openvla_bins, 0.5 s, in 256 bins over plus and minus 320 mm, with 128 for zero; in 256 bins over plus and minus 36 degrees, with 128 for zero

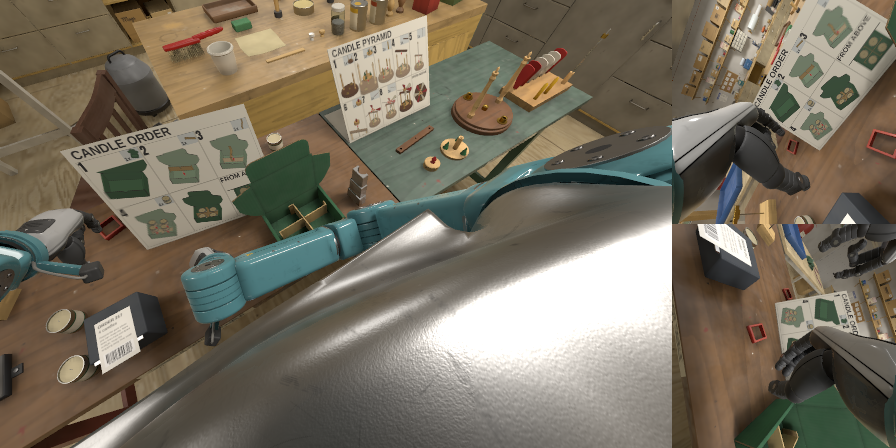R -236 94 520, 14 17 98, -90 -38 20, 18, tips 15 30 124, 21 63 125, 5 63 126. L -448 46 424, -28 45 85, 33 88 -35, 49, tips 15 -3 125, 15 -90 125, 6 -44 74. Base. Camera 649, 0 -46 -89

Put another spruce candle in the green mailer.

128 128 128 128 128 128 47 128 128 128 128 128 128 128 128 128 128 128 128 128 128 128 130 128 128 128 128 128 128 128 128 128 132 181 129
